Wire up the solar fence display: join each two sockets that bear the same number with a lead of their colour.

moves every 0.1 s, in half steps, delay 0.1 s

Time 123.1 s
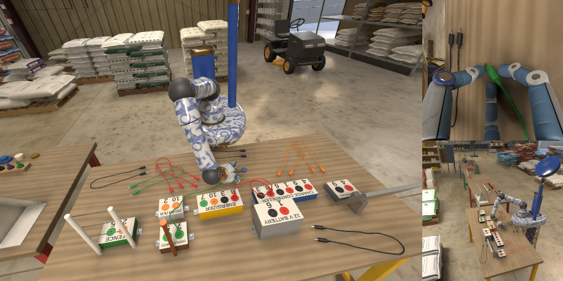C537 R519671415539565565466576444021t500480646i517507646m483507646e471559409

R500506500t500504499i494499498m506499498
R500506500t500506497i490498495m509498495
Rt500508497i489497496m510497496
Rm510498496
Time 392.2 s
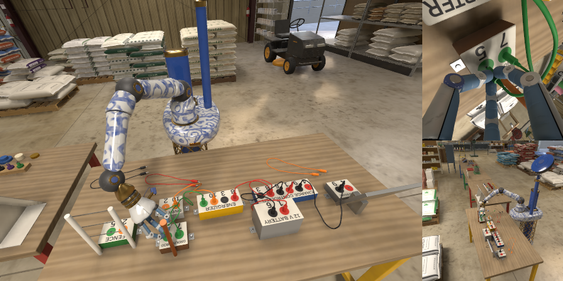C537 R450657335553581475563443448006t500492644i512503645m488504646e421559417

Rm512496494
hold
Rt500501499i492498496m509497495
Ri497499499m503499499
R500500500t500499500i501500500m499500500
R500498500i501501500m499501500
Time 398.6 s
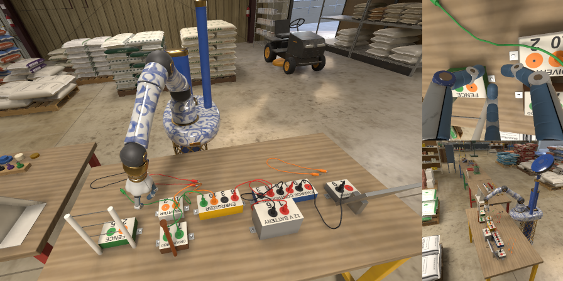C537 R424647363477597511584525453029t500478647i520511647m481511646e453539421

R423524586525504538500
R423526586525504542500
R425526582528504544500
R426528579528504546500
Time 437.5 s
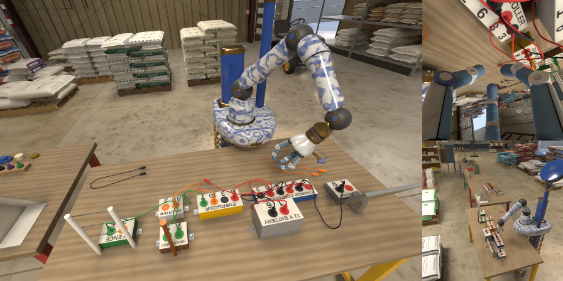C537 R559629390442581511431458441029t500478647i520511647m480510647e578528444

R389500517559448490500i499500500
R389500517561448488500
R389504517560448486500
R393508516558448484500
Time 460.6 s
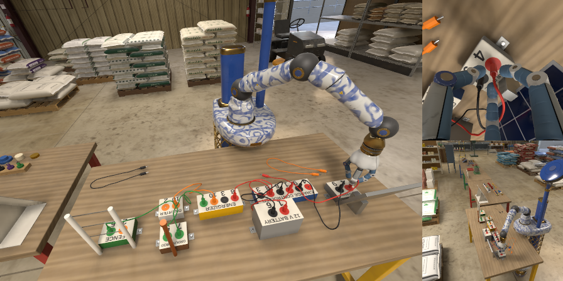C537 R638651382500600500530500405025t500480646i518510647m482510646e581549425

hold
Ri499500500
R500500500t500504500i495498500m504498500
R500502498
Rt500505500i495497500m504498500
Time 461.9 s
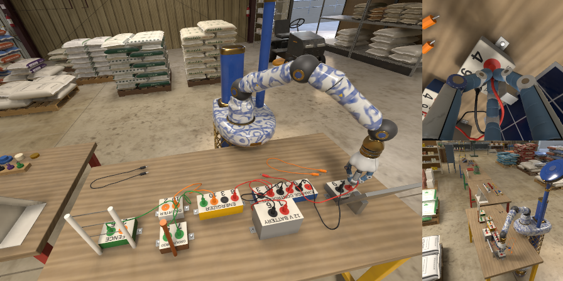C537 R638654382501600499530499405003t500491647i507505647m490506647e581550424

R498532500
R498530502
R498526502
R498510500
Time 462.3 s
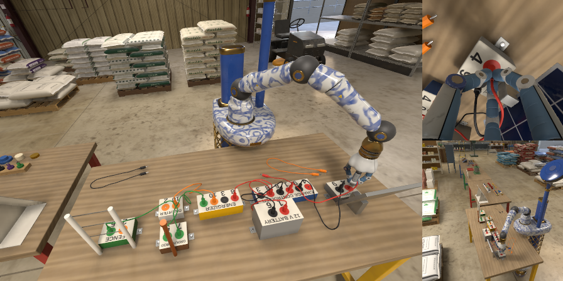C537 R638655382501600499530499405003t500491646i506504646m490505646e582551424

R498494500
R498492500
R498494502i492495495m509495496
Rt500508496i490494494m510494495
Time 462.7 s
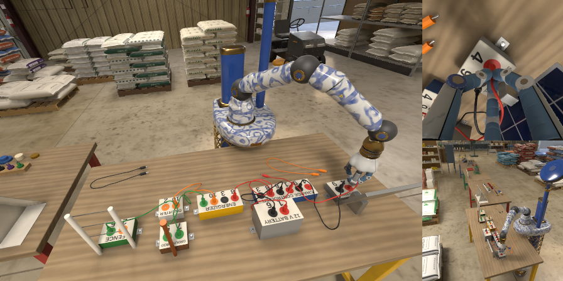C537 R638654382500600500530500405003t500491647i507504648m491505647e581551424

Rt500508496i489493493m511493494
R500498500t500509495i488492492m512493492
Rt500510495i487492491m513492492
Rt500511494i486491490m514492491
Rt500512494i485491490m515491491
Rt500512493i484490489m516491490
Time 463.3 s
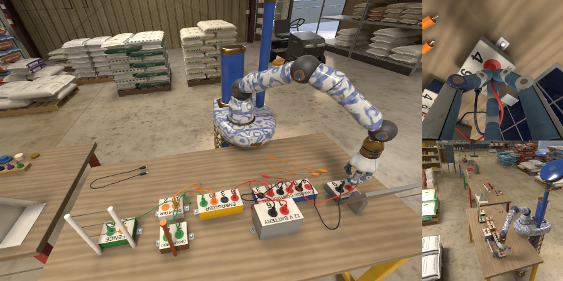C537 R638654382500600500530500405001t500491647i506504647m491505647e582551424

Rt500513493i483490488m517490489
R500500500t500514492i482489487m518489488
Rt500515492i481489486m519489487
Rt500515491m520488486
R498498500t500512493i484490488m517490489
R498496500t500501497i496497495m505497495
R498494500t500490500i509505499m493504499
Rt500487500i513507500m490506500
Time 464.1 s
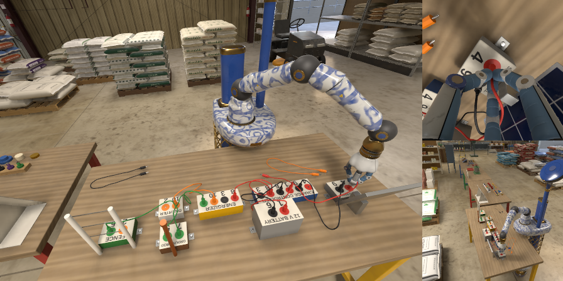C537 R638654382500600500530500405003t500490646i507504646m491505646e581551424

Rt500487501i514508501m488506501
Rt500494501i508505501m493504501
Ri503502500m498501500
hold
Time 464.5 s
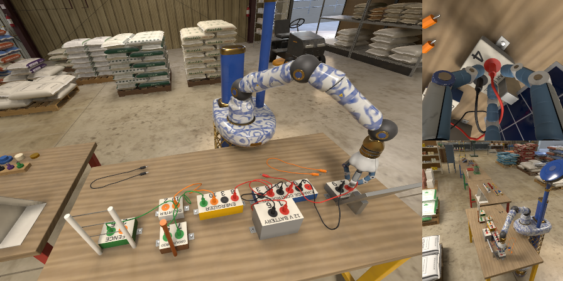C537 R638654382500600500530500405029t500478647i520511646m481511646e581550424

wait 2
R500494500
R500484500
R500468500
R498452502
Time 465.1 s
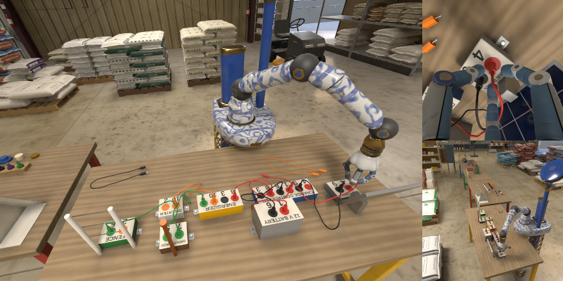C537 R638651382500600500530500405029t500478647i520511646m481511646e581550425

R487448506500498502500
R471454511501496504500
R445470522504492510500
R416488532504486513500
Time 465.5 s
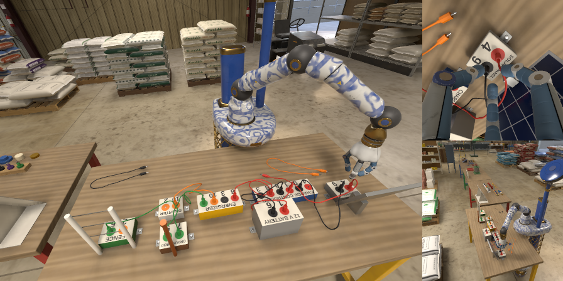C537 R634641383499600500532500405029t500478647i520511646m481511646e578543427

R397500540508476521500
R388504545513466530500
R384504544518460535500
R382502544523454541500
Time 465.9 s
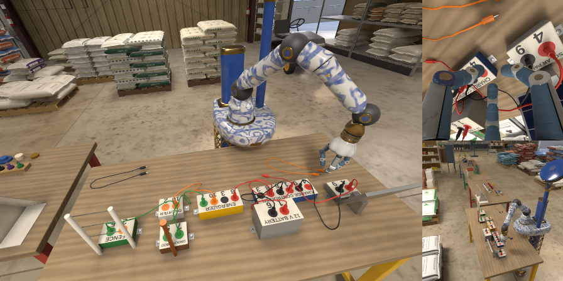C537 R611641392481598505549513414029t500478647i520511646m481511646e571534431

R384508544530452544500
R388516543536452545500
R393532540542452544500
R399548539546452543500
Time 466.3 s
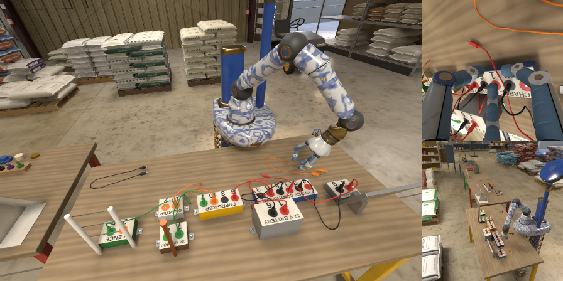C537 R586643402450586513566547442029t500478647i520511646m481511646e569533430

R414562533546458541500
R433568526540468534500
R456564518528480524500
R473554511516490513500
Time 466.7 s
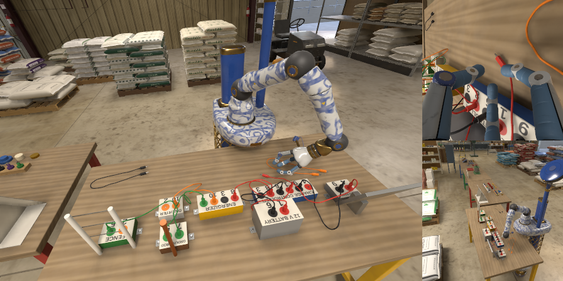C537 R568656408426564519561577479029t500478647i520511646m481511646e575546423

R489540506507496505500
R496526501e500522488
R500514500
R500506500
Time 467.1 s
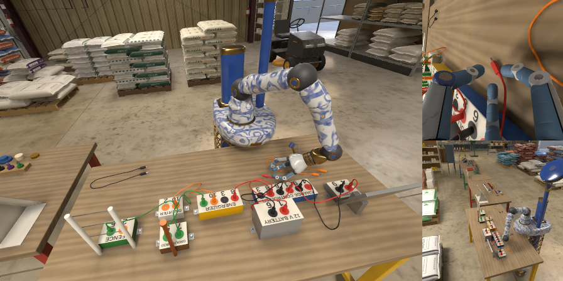C537 R566663409422560520558580485029t500478647i520511646m481511646e578556419

hold
hold
R486506500
R474516500
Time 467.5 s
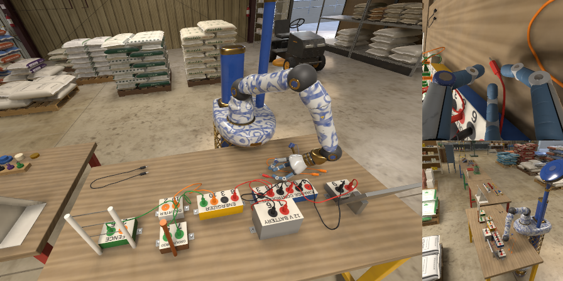C537 R566664409423560520558580485029t500478647i520511646m481511646e578556418

R472522501
R478522500500502500500
R486522500
R492518501
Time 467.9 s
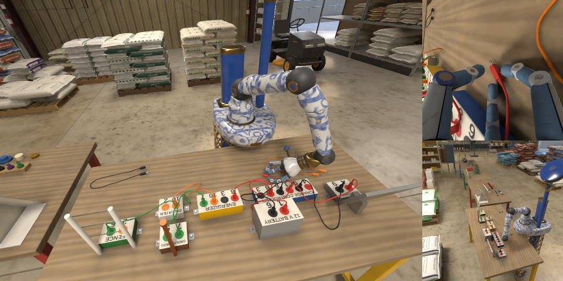C537 R560669409423560521558580484029t500478647i520511646m481511646e577558417

R496510503
Ri500502501
Rm500503501
Ri501504502m499504502
Rt500504500i499503502m501503502
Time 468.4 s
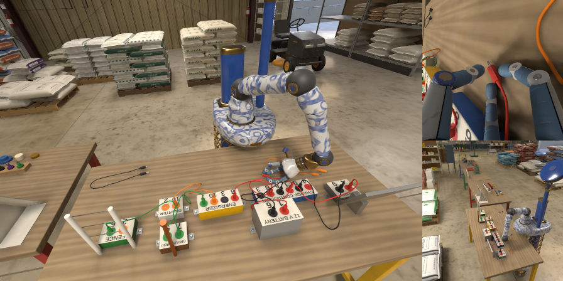C537 R560670409423560521558580484026t500478647i518508645m481508646e577560416

R500504500t500509500i494499501m506499501
R498506500t500507499i495500500m505500500
R498508500t500505498i494499498m507499498
Rt500507497i490497496m510497496
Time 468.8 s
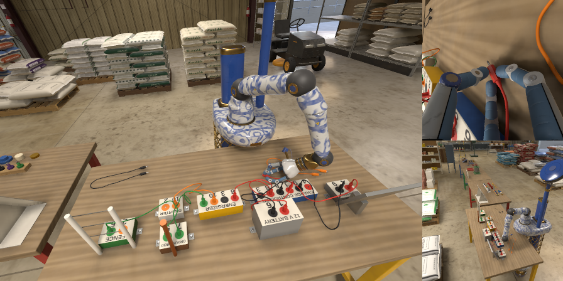C537 R560671409423560521558580484014t500485646i514505646m486505646e577560416

R500504500t500508496i489497495m512497495
hold
Rt500504498i490498496
Rm510498496
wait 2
R500494500
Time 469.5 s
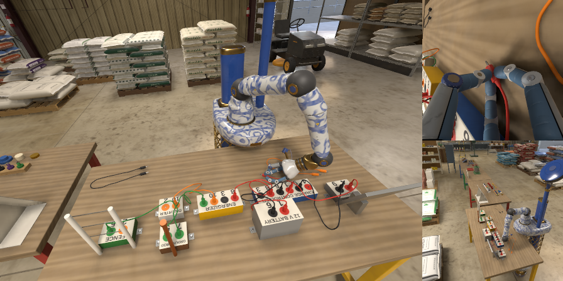C537 R560671409423560521558580484008t500490644i513503645m488503645e577560416

R500484502
R500476502
R500470500
R500466500
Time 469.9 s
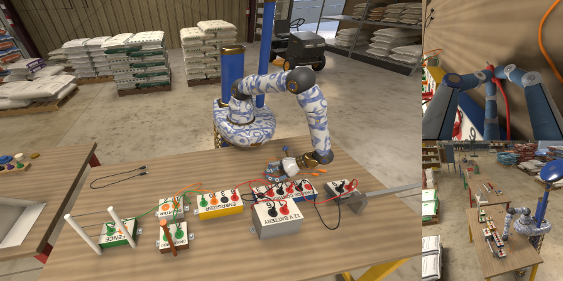C537 R560667409423560520558580484007t500491644i513504645m488504645e576558416

R500466500
R500478500
hold
hold
